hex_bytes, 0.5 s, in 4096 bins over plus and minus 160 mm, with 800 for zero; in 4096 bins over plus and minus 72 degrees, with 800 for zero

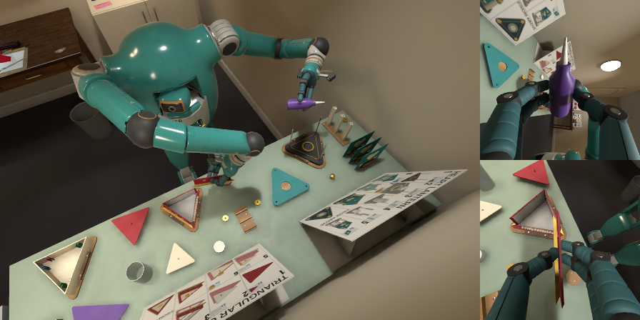R -133 769 410, -61 79 -5, -17 -7 98, 0, tips 0 -9 145, 12 8 147, -12 6 147. L 177 585 588, -35 24 -91, -25 -96 -15, 31, tips 0 26 145, 12 -22 147, -12 -23 147. Base. Camera 886, -4 85 53, 100 5 0

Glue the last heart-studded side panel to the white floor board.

90A6BD8E6A0482254AFFF800800800800800800800800800800800800800800800DF98008008008007F080E800800800800800800
